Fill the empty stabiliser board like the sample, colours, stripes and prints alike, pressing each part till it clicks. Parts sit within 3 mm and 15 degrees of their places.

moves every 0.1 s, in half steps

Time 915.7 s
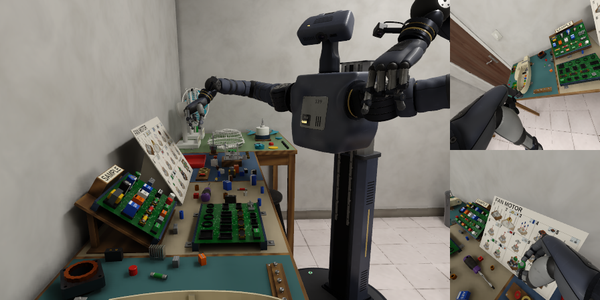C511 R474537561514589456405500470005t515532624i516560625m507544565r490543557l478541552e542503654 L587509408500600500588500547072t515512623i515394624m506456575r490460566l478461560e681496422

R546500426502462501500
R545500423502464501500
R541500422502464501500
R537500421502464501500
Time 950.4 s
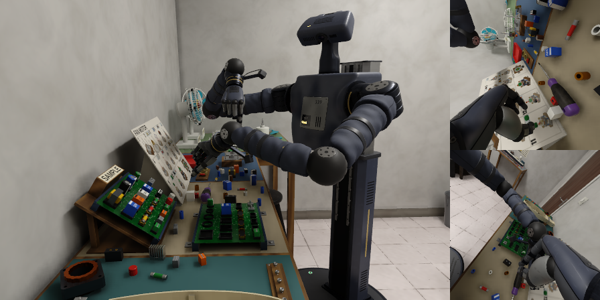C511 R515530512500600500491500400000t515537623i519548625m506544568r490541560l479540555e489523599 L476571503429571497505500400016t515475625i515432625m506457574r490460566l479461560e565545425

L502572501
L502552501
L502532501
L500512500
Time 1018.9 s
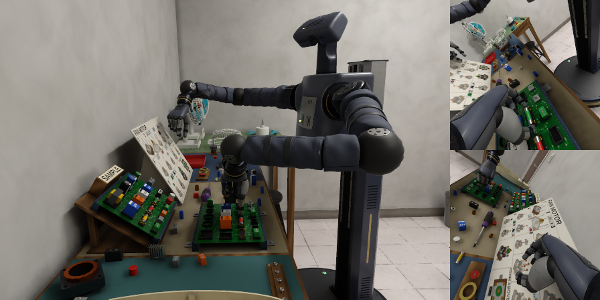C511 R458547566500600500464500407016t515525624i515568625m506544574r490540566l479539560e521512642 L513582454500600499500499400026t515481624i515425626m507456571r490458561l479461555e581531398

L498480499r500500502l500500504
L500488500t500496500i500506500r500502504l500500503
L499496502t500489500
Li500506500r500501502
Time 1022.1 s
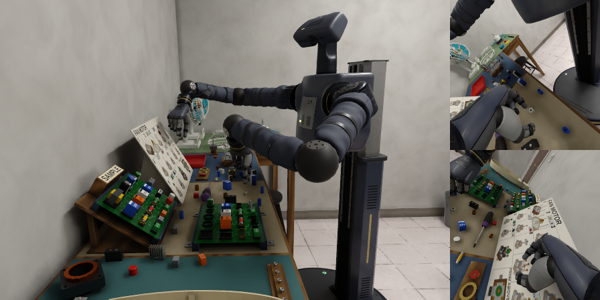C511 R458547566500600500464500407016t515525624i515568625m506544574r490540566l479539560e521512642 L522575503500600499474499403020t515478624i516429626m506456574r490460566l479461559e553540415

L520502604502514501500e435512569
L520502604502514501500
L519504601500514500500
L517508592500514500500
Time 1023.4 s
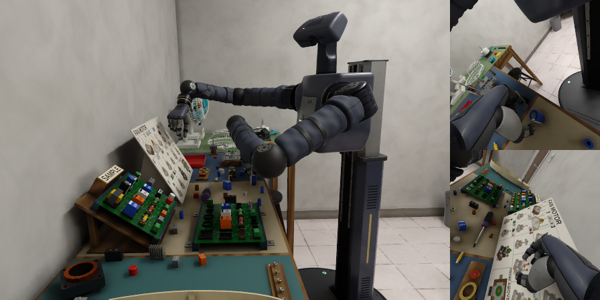C511 R457547566500600500464500407016t515525624i515568625m506544574r490540566l479539560e521512642 L528580540500600500457500410020t515478624i516429626m506457574r490460566l479461559e533547444

L510532493t500494500i499505500
L504514499t500494500i500505500
L500506500t500495500i500506500
Lt500496500i501506500
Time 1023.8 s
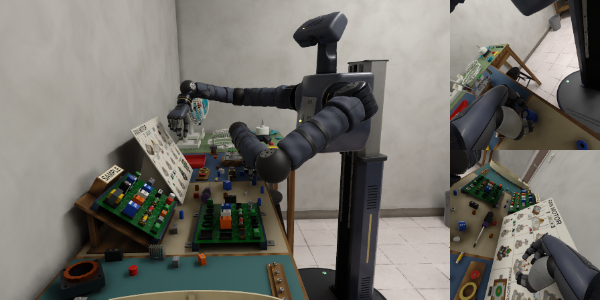C511 R458547566500600500464500407016t515525624i515568625m506544574r490540566l479539560e521512642 L530586539500600500457500410011t515472625i515434626m506457574r490460566l479461559e535549443

Lt500500499i500502500
Lt500495498i501506498m500500499r500500499l500500499
L501496498t501491497i501510496m500500497r500500497l501500497
L499482498500488500500t501489498i501510497
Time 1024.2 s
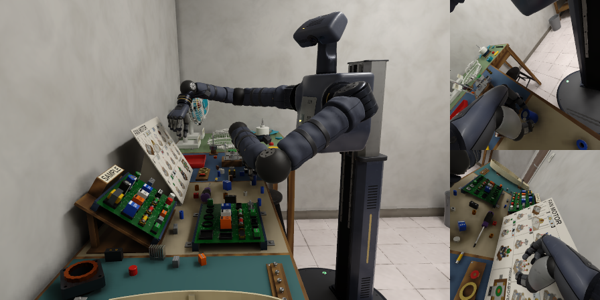C511 R458547566500600500464500407016t515525624i515568625m506544574r490540566l479539560e521512642 L530586539500600500457500410010t515471624i516436626m506457573r490460565l478461559e535549443

L496464493499474498500m500500497r500500497l501499497
L493456481499468498500t501491498i501508498m500500497r500500497l501500497
L487458471501464498500m500500497r500500497l500500498
L483464464501462498500m500500497r500500497l500500498
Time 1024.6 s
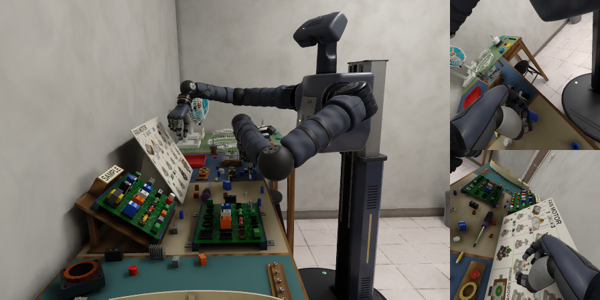C511 R458547566500600500464500407016t515525624i515568625m506544574r490540566l479539560e521512642 L528577535501600500479500402010t515471624i515436625m506456569r490460561l479461555e536546437

L480470459499464498500i501508498m500500497r500500497l500500498
L480476455499464498500m500500497l500499498e522478452
L478482452501462498500m500500497r500499498l500499498
L476486452501462498500m500500497
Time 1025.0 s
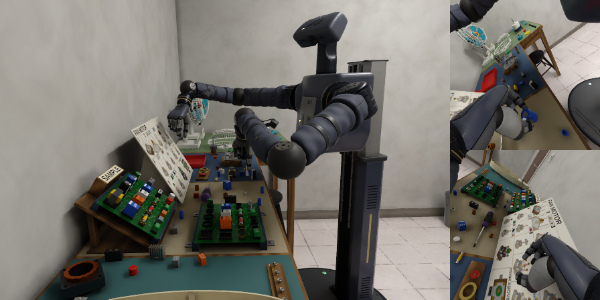C511 R457547566500600500464500407016t515525624i515568625m506544574r490540566l479539560e521512642 L524572525503600500508500400010t515470624i515435625m506456565r490460558l479460552e542541426

L479490450501464496500t500492498m500499498l500499499
L479492450501464498500r499499499
L477494450499464498500
L477496450499464498500
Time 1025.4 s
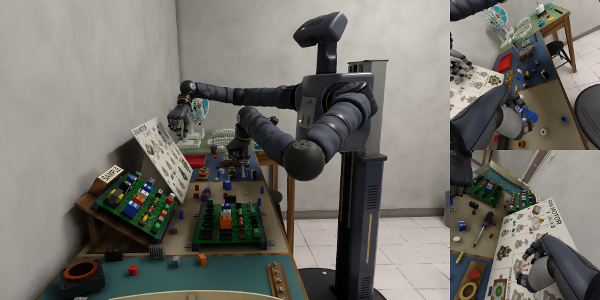C511 R458547566500600500464500407016t515525624i515568625m506544574r490540566l479539560e521512642 L519570514505600502536500407010t515470624i515435625m506455563r490459557l478459551e550539417

L477498450501462498500r500498499
L479498450501462498500
L479498450501464498500
L477500450501464498500
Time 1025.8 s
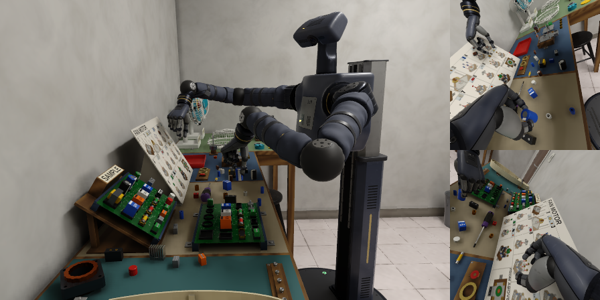C511 R458547566500600500464500407016t515525624i515568625m506544574r490540566l479539560e521512642 L514569503506600504561500421010t515470624i515435625m506455563r490457556l478459551e558538410

L477500450502464499500
L477498450502464499500
L477500450501464498500
L477500450500462500500
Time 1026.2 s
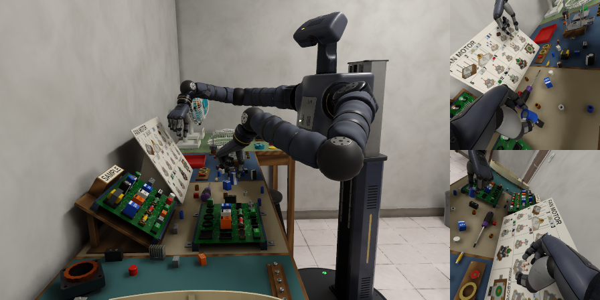C511 R458547566500600500464500407016t515525624i515568625m506544574r490540566l479539560e521512642 L509569492506600507581500441010t515470624i515435625m506455563r490457556l478459551e566536405

L479500450502462501500
L479500450502464499500
L477500450501464498500
L477502450501462498500
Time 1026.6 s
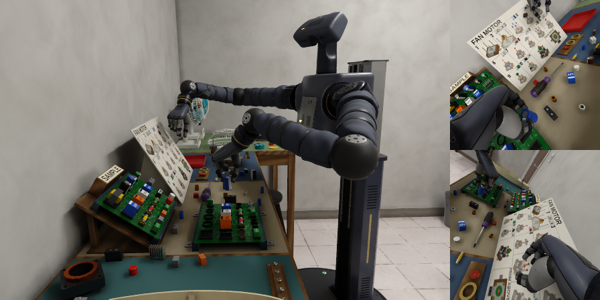C511 R458547566500600500464500407016t515525624i515568625m506544574r490540566l479539560e521512642 L504569480504599510594500466010t515470624i515435625m506455563r490457556l478459551e571534402

L479502450502462501500
L479502450502464501500
L479502450502464501500e512490493
L477504450502462501500
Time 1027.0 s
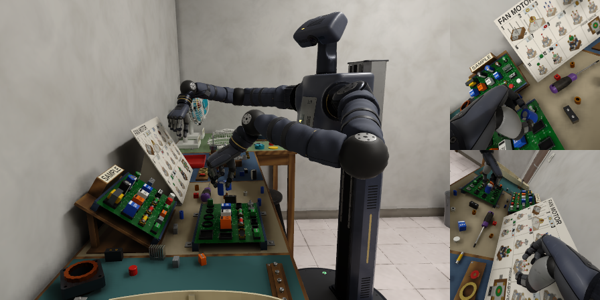C511 R458547566500600500464500407016t515525624i515568625m506544574r490540566l479539560e521512642 L499570469501599513600500495010t515470624i515435625m506455563r490457556l478459551e575533400

L477506450502462501500
L479508450502464501500
L480510453502464501500
L480514453502464501500
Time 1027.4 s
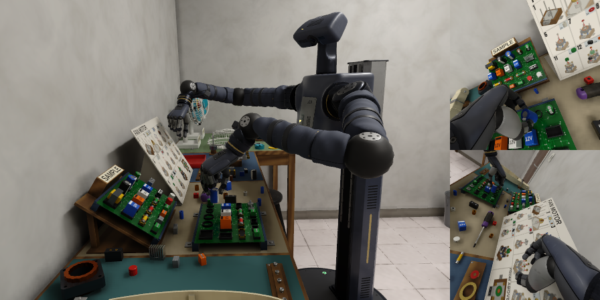C511 R457547566500600500464500407016t515525624i515568625m506544574r490540566l479539560e521512642 L494571459497599514598500520010t515470624i515435625m506455563r490457556l478459551e577533400

L481518457502464501500
L486522469500470500500
L491522481500478500500
L496514491500488500500
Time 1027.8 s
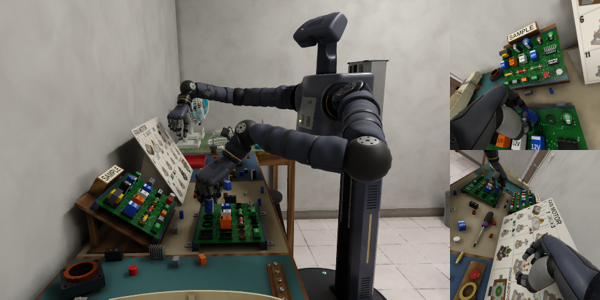C511 R457547566500600500464500407016t515525624i515568625m506544574r490540566l479539560e521512642 L490576451493599514589499545010t515470624i515435625m506455563r490457556l478459551e577536401

hold
hold
hold
L499504502499498502500
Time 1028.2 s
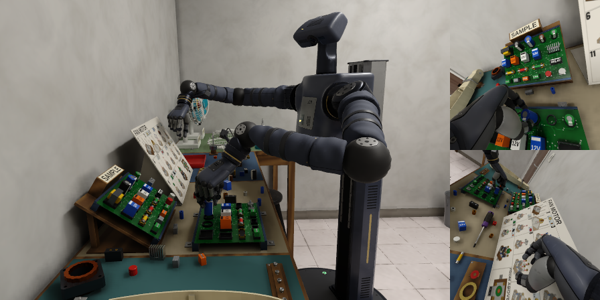C511 R458547566500600500464500407016t515525624i515568625m506544574r490540566l479539560e521512642 L490577450493599514588500547010t515470624i515435625m506455563r490457556l478459551e576536401

L499508502499496502500
L502510501
L501508498498498499500
L501504498493498496500
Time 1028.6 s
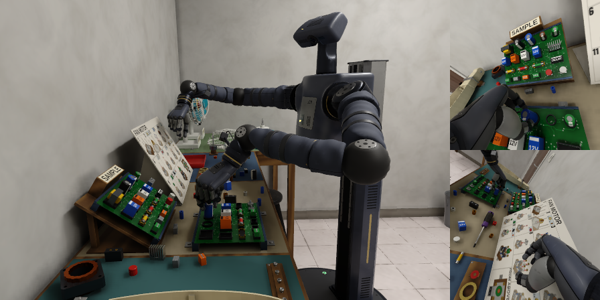C511 R458547566500600500464500407016t515525624i515568625m506544574r490540566l479539560e521512642 L490579450493599513587500549010t515470624i515435625m506455563r490457556l478459551e576537401

L499502504489500495500
L495502509484500491500
L494500513480500488500t502492498l500499500
L495498509485500494500
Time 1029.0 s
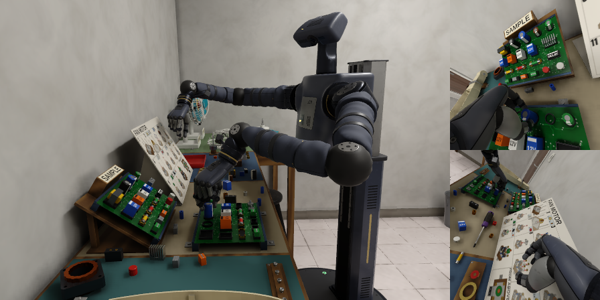C511 R458547566500600500464500407016t515525624i515568625m506544574r490540566l479539560e521512642 L490579452499600502587500548010t515470624i515435625m506455563r490457556l478458551e569539405

L498500501494500498500
L501500498
hold
Lt500494499i501506499
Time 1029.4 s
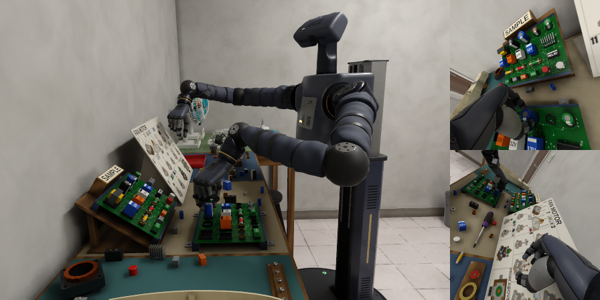C511 R458547566500600500464500407016t515525624i515568625m506544574r490540566l479539560e521512642 L490579452500600499587501548010t516471624i515435625m506455563r490457556l478458551e568539405

Lt500498500i500502500
Lt500501500i500499500
Lt500502500i500498500
Lt500503500i500497500
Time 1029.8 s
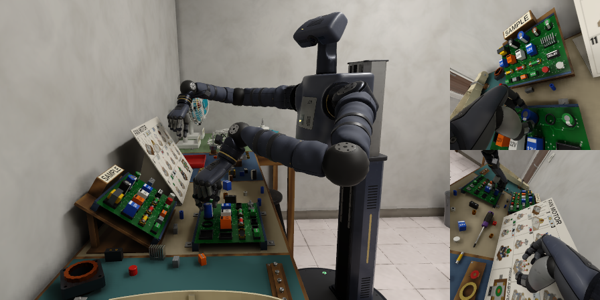C511 R458547566500600500464500407016t515525624i515568625m506544574r490540566l479539560e521512642 L490579452499600500587501548013t515473624i515433626m506455563r490457556l478458551e568539405

Lt500503500i500497500
Lm500501503r500501502l500501501
Lt500502500m500500506r500500504l501502505
Lm500501507r500501505l500501503
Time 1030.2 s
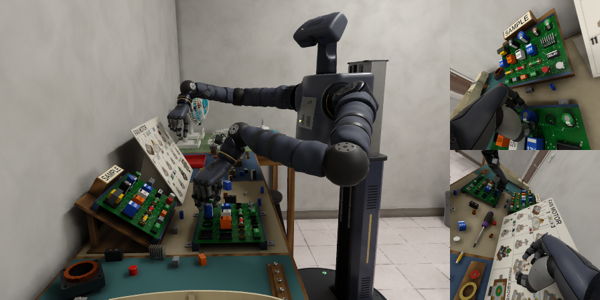C511 R457547566500600500464500407016t515525624i515568625m506544574r490540566l479539560e521512642 L490579452499600500587501548017t515475624i515431626m506456567r490457559l478459554e568539405

Lm500500506r500501503l501502504
L500498500m500500505r500503504l501502503
L500482500m500500502l501501504
L501468498m500500502r500501503l500500502
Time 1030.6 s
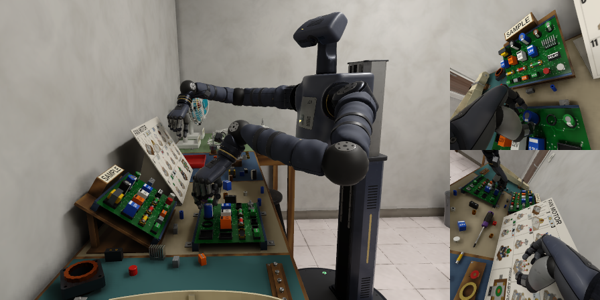C511 R457547566500600500464500407016t515525624i515568625m506544574r490540566l479539560e521512642 L490577452499600499587501548017t515476624i515430626m507457573r490460564l479461558e567539405

L501474498r500500502l500500502e497482495
L499484496r500500502
hold
hold
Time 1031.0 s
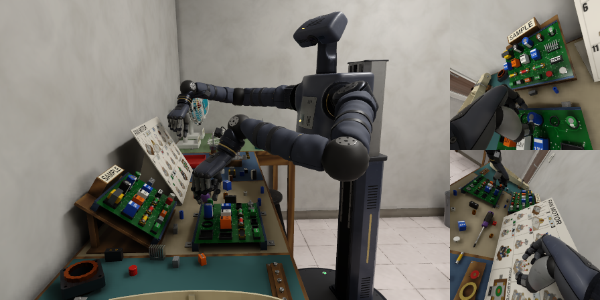C511 R458547566500600500464500407016t515525624i515568625m506544574r490540566l479539560e521512642 L490574451499600500588501548017t515476624i515430626m507457574r490460566l479461559e567536404

hold
Lt500495500i500506500
hold
Lt499495500i500507500
Lt500495500i501507500
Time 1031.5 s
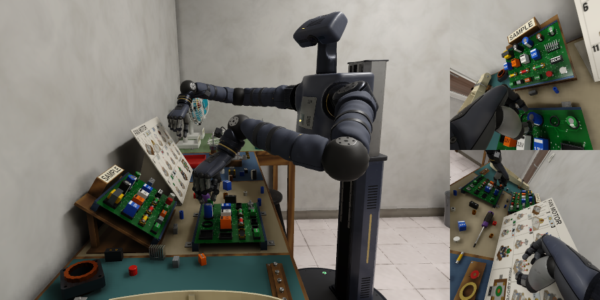C511 R458547566500600500464500407016t515525624i515568625m506544574r490540566l479539560e521512642 L490574451499600500587501548009t515471625i515437626m507457574r490460566l479461560e567536404

Lt500496500i501507500
Lt500495500i501507500
Lt500495500i501507500
Lt500495500i501507499
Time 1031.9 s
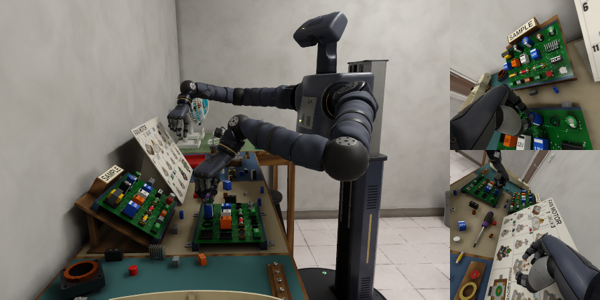C511 R458547566500600500464500407016t515525624i515568625m506544574r490540566l479539560e521512642 L490574451499600500587501548000t515465625i516445626m507457574r490460566l479461560e567536405

Lt500495500
Lt500495500
Lt500495500
L500502500t500497499i500502500
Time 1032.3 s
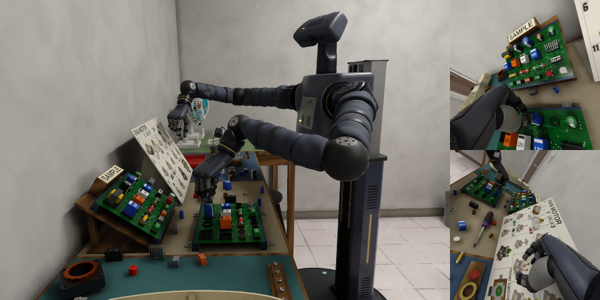C511 R458547566500600500464500407016t515525624i515568625m506544574r490540566l479539560e521512642 L490574451499600500587501548000t515461625i517448626m507456574r490460566l479461560e567536405

Lt500493498i501507498m500500498r500499498l500499498
L500502500t500495498i501506498m500500497r500500497l501500497
Lm500500497r500500497l501500497
L500502500m500500497r500500497l500499498
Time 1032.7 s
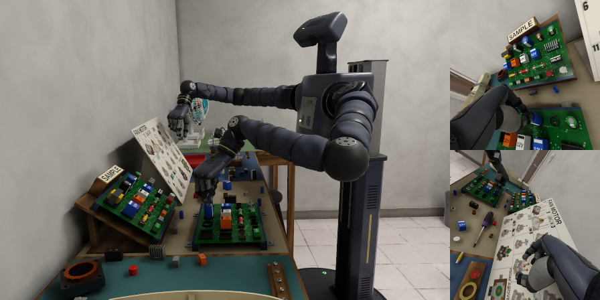C511 R457547566500600500464500407016t515525624i515568625m506544574r490540566l479539560e521512642 L489574451499600499587501548000t515460625i517449625m507456571r490460563l479461557e567536405

Lr500499498
L502502501m500500498l500499499
L502504501
L500508500
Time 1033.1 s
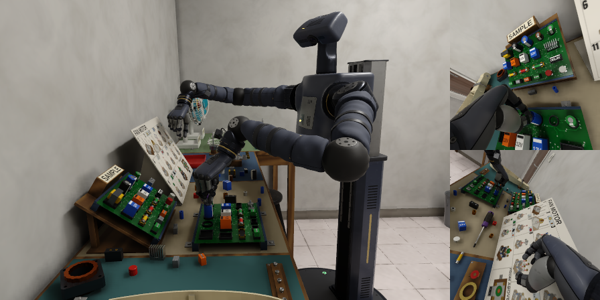C511 R457547566500600500464500407016t515525624i515568625m506544574r490540566l479539560e521512642 L490575451499600499588501548000t515460624i517449625m507456569r490459561l479460555e567536405

L500520500
L502534499t501494498i501506498
L503544497t501493498i501507498m500500498r500499498l500500498
Lt501493498
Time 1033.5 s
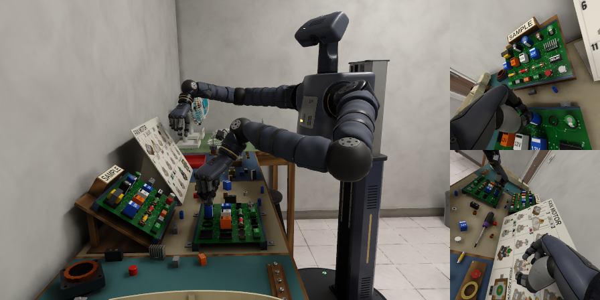C511 R459546566499600499464499407016t515525624i515568625m506544574r490540566l479539560e521511642 L490576451497600500587503548000t514459624i517449626m507456567r490459560l478460554e568537405

Lm500500497r500499498l500499498
Li501508497m500499498r499499498
Ll500499499
L499528496t502495499i501507498
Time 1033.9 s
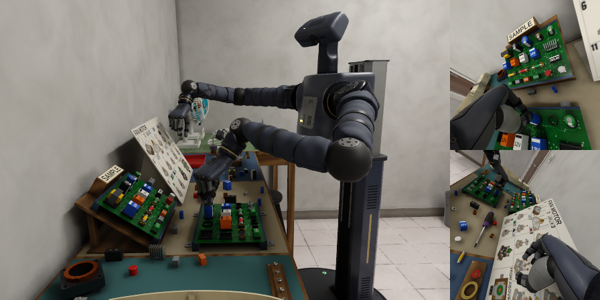C511 R458547566499600500464499407016t515525624i515568625m506544574r490540566l479539560e521512642 L490576451497600500588502548000t513459624i517449626m507456565r490458558l478459553e568537405

L499506496t502500499i500500499m500501504r500501503l500500502
L493490488499504496500t501506500i499493500m500500506l501502505
L481484472500510500500t501508500i499490500m500500506r500502507l500501504
L469482454499516502500m500500506
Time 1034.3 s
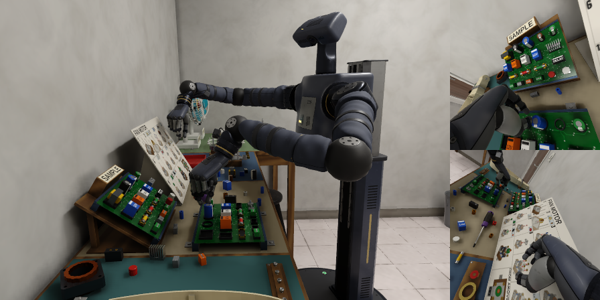C511 R457547566500600500464500407016t515525624i515568625m506544574r490540566l479539560e521512642 L487574447500600500590500544001t515465624i516442625m507456571r490460563l478460557e569536404

L459488434500522500500t500513501i499487500m500500502r500501503l500500502
L448496421500526500500t500516500i499484500m500500502r500500502
L444498413499530502500
L444502413499530502500
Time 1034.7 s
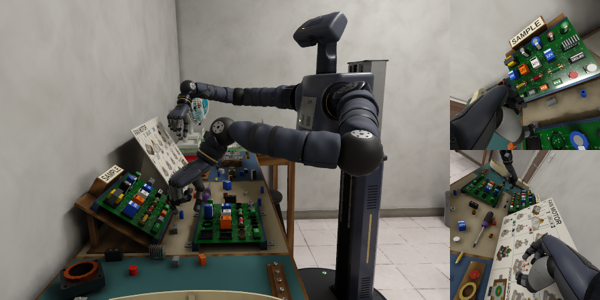C511 R457547566500600500464500407016t515525624i515568625m506544574r490540566l479539560e521512642 L475573429500600499597500524025t515481624i515426625m507456574r490460566l478460559e572532401

L444506413500530500500t500503500l501501501
L448516419500528500500
L453526431501526502500
L466534451499520502500
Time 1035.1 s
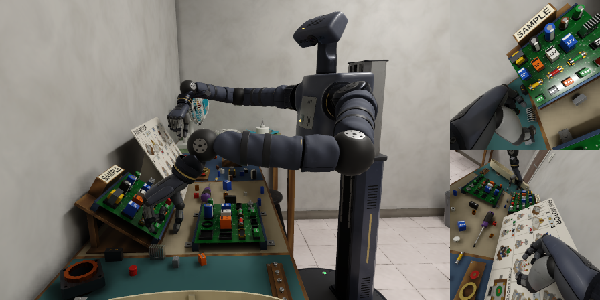C511 R457547566500600500464500407016t515525624i515568625m506544574r490540566l479539560e521512642 L465577412500600500600500504027t515482624i515425625m507456574r490460566l479461559e569532402

L481538472499516502500e490506507
L493530490499510502500
L499512498
hold
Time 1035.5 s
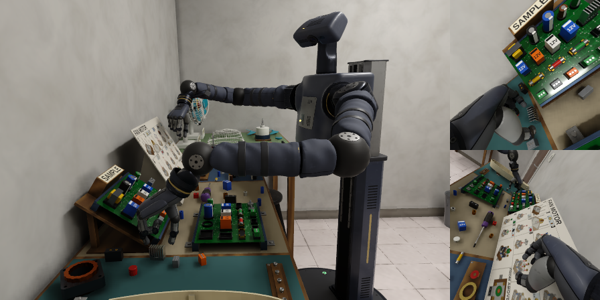C511 R458547566500600500464500407016t515525624i515568625m506544574r490540566l479539560e521512642 L463582410499600500600501498027t515483624i515425625m507456574r490460566l479461559e567533404

hold
hold
L500514508
L500528515501498498500t500495500i500504500
L499526512i500505500
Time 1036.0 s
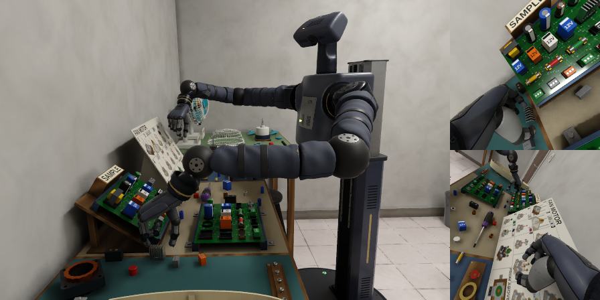C511 R458547566500600500464500407016t515525624i515568625m506544574r490540566l479539560e521512642 L463585411500600500600500498026t515482624i515425625m507456574r490460566l479461559e567535404

L499514504t500495500i500505500
Lt500496500i500505500
Lt500496500i500505500
Lt500501500i500501500
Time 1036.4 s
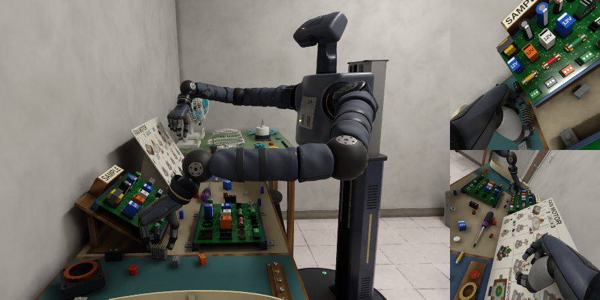C511 R457547566500600500464500407016t515525624i515568625m506544574r490540566l479539560e521512642 L463587412500600500600500499019t515477624i515430626m507456574r490460566l479461559e567535405

Lt501497499i501504499r500500499
L500498500t501492498i501509498m500500497r500500497l500500498
L500482500498502499500t501490498i501510498l501500497
L502462501498506499500t500494499i500506499m500500497r500500497
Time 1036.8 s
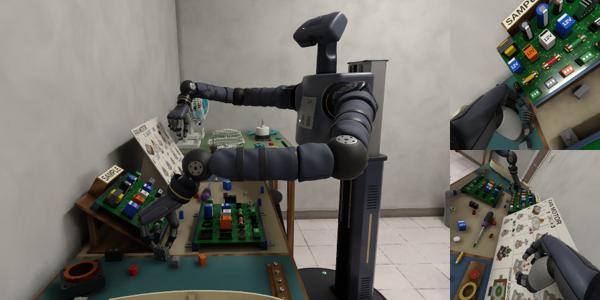C511 R457547566500600500464500407016t515525624i515568625m506544574r490540566l479539560e521512642 L463585412500600500600500498009t516471623i516438624m507456572r490460564l479461558e566535404

L505446504498518499500t500500501i500499500m500500497r500500497l501499497
L508436509498530499500t499502502i499499502m499500503r500500503l500500503
L513436520496534499500t499500501
L511456520496526499500t500497501i500502501
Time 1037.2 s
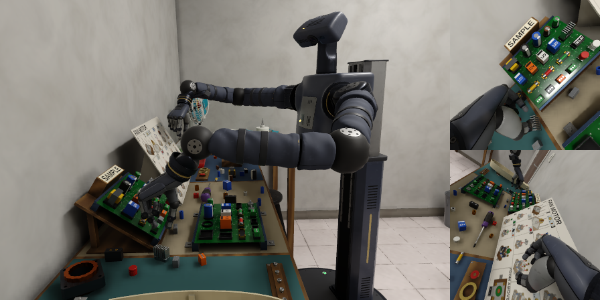C511 R457547566500600500464500407016t515525624i515568625m506544574r490540566l479539560e521512642 L465572414500600497598499479009t515471624i515437626m506456573r490460565l479461559e567531403

L506484508t500495500i501506500
Lt500495500i501506500m500500501
Lt500495500i501506500
L500500500500500500500t500496500i501506500
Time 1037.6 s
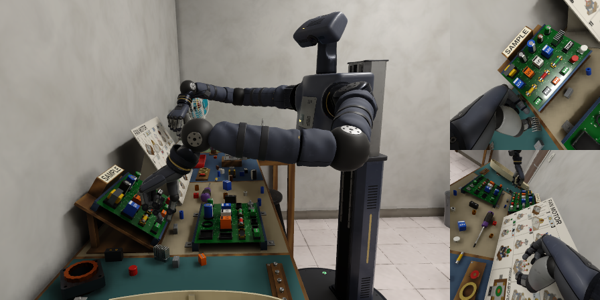C511 R457547566500600500464500407016t515525624i515568625m506544574r490540566l479539560e521512642 L465570415501600496597499474001t515466624i516443626m506456574r490460566l479461560e567530403

Lt500496500i501506499
L500500500t500495500i500504499
L497500482502506501500
L491506464502514501500t500502500i499496500
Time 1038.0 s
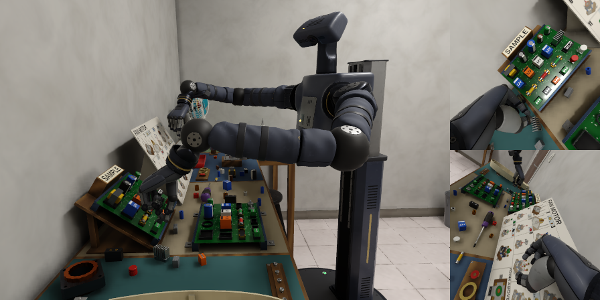C511 R458547566500600500464500407016t515525624i515568625m506544574r490540566l479539560e521512642 L465570414500600497596499472000t515461625i517448626m506456574r490460566l479461560e566530403

L491528466504522501500t500511500i499486500
L493552475504526499500t500519500i499479500
L496554484502522499500t500517500i499481500
L499542496502516501500
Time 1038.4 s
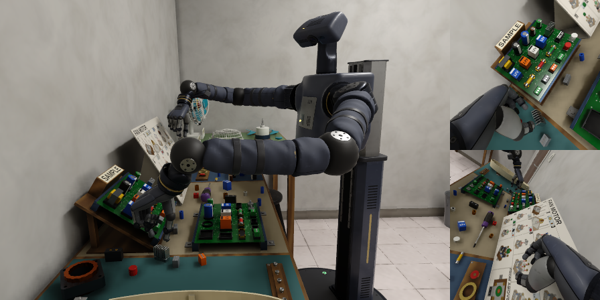C511 R457547566500600500464500407016t515525624i515568625m506544574r490540566l479539560e521512642 L464579408500600500590500456019t515477625i516429626m506456575r490460566l479461560e562533406

L500524500
L500506500500502500500
hold
hold
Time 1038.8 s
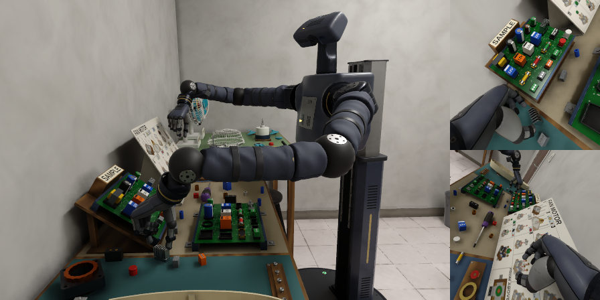C511 R458547566500600500464500407016t515525624i515568625m506544574r490540566l479539560e521512642 L464582408500600500588500453025t515481625i515425625m506456575r490460566l479461560e561535407

L503514505
L505528510499498502500t500494500i500504500
L504524507t500493500i500505500
L502512501t500493500i500505500
